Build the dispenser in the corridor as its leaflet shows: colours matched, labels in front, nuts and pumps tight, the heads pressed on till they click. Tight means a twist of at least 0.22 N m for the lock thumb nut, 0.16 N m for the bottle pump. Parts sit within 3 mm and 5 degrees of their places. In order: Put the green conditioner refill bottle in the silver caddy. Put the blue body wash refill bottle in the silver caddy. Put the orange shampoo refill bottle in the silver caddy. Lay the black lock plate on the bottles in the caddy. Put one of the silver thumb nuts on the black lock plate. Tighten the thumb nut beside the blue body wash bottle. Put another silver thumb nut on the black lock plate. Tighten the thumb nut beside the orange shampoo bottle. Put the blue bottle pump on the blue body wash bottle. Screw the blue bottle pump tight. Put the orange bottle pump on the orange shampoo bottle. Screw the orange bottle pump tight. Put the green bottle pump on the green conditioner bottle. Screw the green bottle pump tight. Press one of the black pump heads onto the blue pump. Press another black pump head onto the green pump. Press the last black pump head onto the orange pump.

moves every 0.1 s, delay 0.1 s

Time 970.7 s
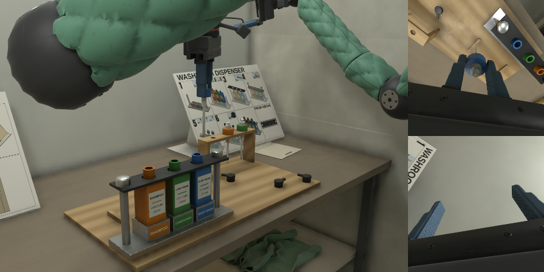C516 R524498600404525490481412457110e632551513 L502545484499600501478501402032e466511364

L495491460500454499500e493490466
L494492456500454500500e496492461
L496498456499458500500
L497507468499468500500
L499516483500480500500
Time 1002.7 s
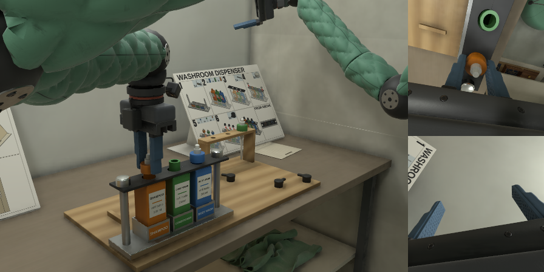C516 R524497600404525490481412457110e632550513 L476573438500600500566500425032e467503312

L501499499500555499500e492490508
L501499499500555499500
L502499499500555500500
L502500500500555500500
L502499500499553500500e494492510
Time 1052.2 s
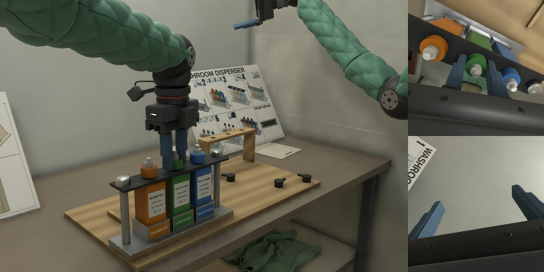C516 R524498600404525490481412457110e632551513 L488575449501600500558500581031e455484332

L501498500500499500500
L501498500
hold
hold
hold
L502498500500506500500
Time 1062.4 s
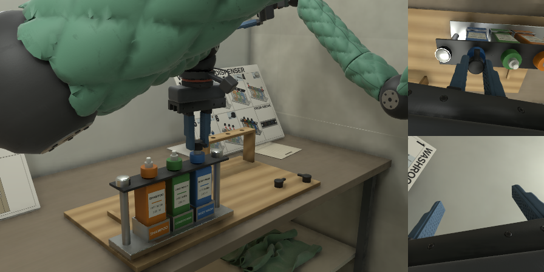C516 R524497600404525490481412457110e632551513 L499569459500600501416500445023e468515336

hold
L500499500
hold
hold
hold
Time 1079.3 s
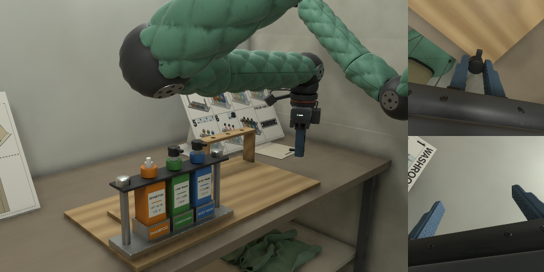C516 R524498600404525490481412457110e632551513 L563587508500600500526500596023e484517410

L458476465499465500500
L458480465500464500500
L458481465500463500500
L458482465500462500500
L457481464499461500500e485496452
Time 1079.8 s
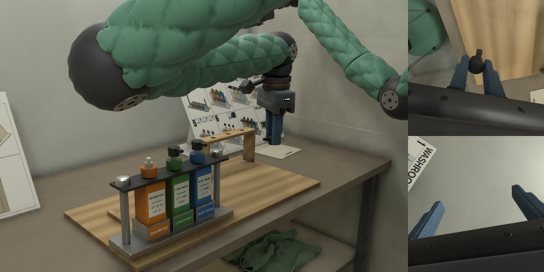C516 R524498600404525490481412457110e632551513 L542575491500600500465500594023e474518385

L456481464499460500500
L457481465499460500500
L457481465500460500500
L458481465500461501500
L458481465500462501500
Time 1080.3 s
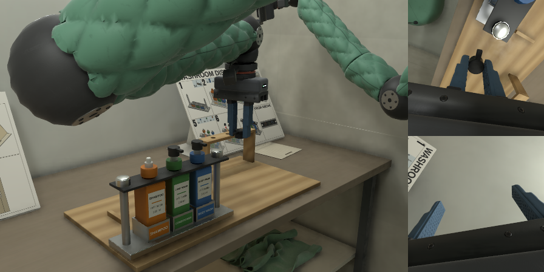C516 R524498600404525490481412457110e632551513 L520566474501600500413501549023e468515359

L459482465499463500500
L458482466500464500500
L458481465500464500500e495482458
L457481465500466500500
L458484465499468500500
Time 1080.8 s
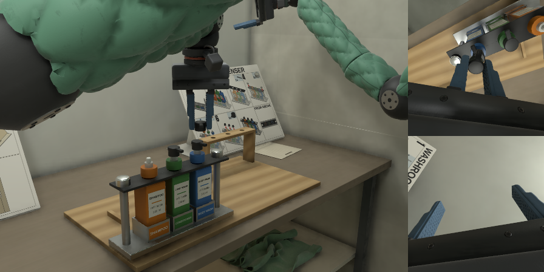C516 R524498600404525490481412457110e632551513 L498557456500600500401500485023e465509334

L459491466499470500500
L461505468500472500500
L468521474500476501500
L481528484500483501500
L494525494500491501500
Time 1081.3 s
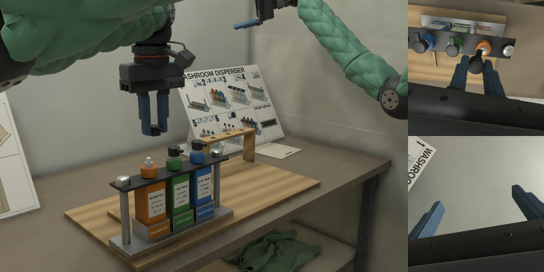C516 R524497599404525490481412457110e632551513 L478557439501600500421501438023e466501313

L500515499500496500500
L502505501
hold
hold
hold
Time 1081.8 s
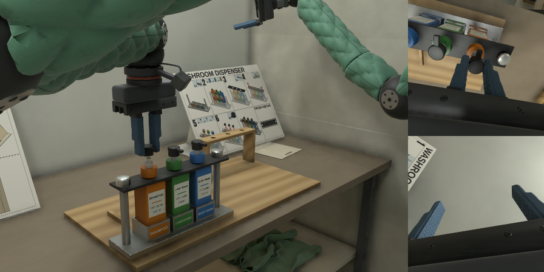C516 R524498600404525490481412457110e632551513 L476565438501600500427501432023e468503311

hold
L502498500
L503498501
hold
hold
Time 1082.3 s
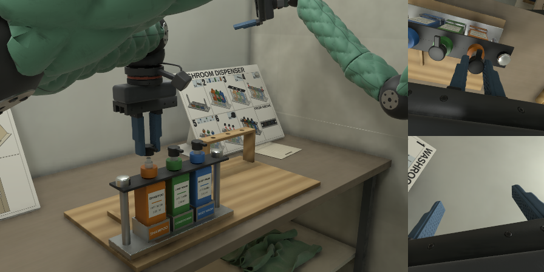C516 R524498599404525490481412457110e632551513 L476565438501600500427501432023e468503311

hold
hold
L502501499500501501500
L502503499500502501500
L502504499
L501504500
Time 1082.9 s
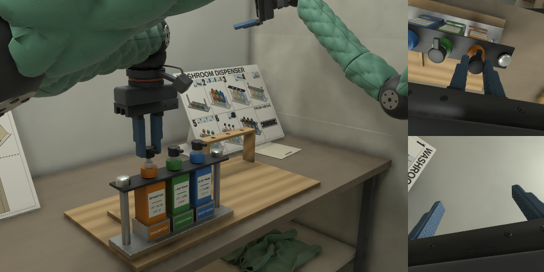C516 R524498600404525490481412457110e632551513 L476566438500600500426500433023e468503311

L501504500
L502504500
L502505500
L502506500
L501507500
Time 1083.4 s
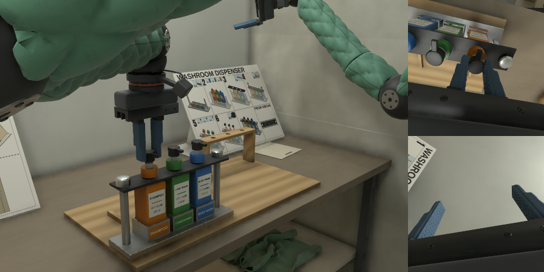C516 R524497600404525490481412457110e632551513 L476568438500600500426500433023e468504311

L501508500
L502508500
L502499500
hold
R501499500 L501499500
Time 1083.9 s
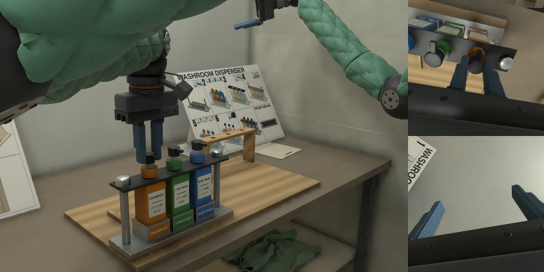C516 R524498600404525490481412457110e632551513 L476568438500600500426500433023e468505312

hold
hold
hold
L502497500
L502496500
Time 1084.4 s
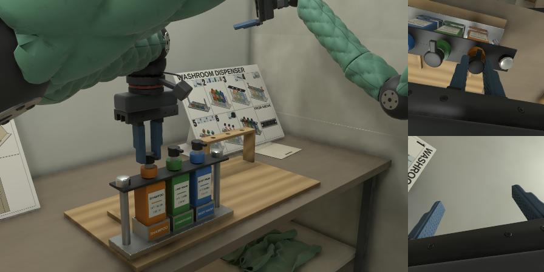C516 R524498599404525490481412457110e632551513 L476568438500600500426500433023e468505311

hold
hold
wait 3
L501497500500500500514
L501497500500500500510
hold
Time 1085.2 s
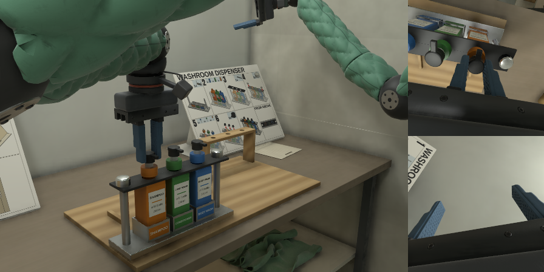C516 R524498600404525490481412457110e632551513 L476568438500600500426500433031e468504311

hold
hold
hold
L502493499
L502484499
L503471498500500500515
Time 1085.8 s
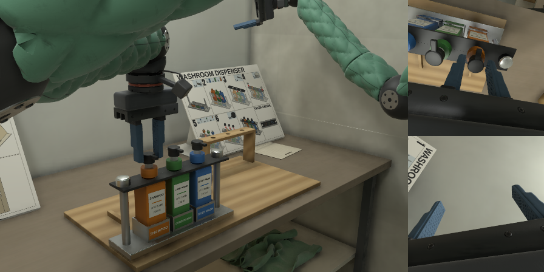C516 R524498600404525490481412457110e632551513 L476567438500600500426500433033e468504311

L506459495
L511453490500500500540
L517453484500500500531
L519461481
L518471482499500500500
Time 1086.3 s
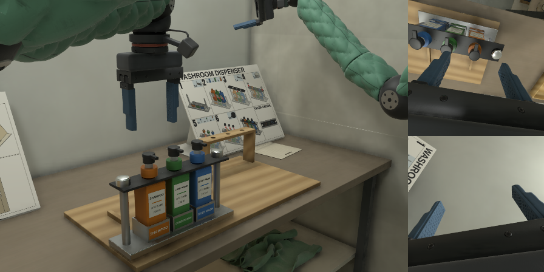C516 R524498600404525490481412457110e632551513 L480548434500600500426500433079e466497308

L513482487
L507492494
hold
hold
hold
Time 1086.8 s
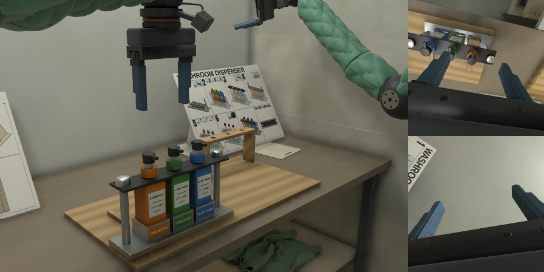C516 R524498600404525490481412457110e632551513 L485540428500600500426500433079e466493304

hold
hold
hold
hold
hold
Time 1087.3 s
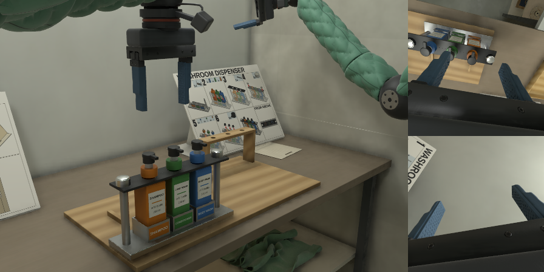C516 R524498599404525490481412457110e632551513 L485540428500600500426500433079e466493304

hold
hold
hold
hold
hold
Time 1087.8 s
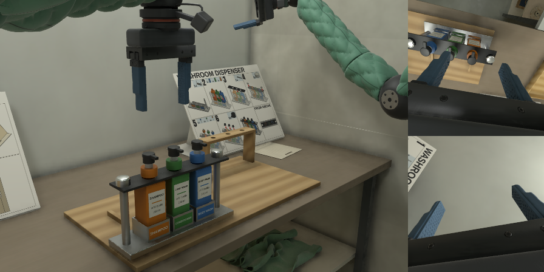C516 R524498600404525490481412457110e632551513 L485540429500600500426500433079e466493304

hold
hold
hold
hold
hold
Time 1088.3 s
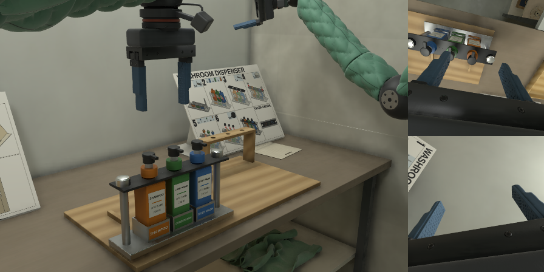C516 R524498600404525490481412457110e632551513 L485540428500600500426500433079e466493304

done
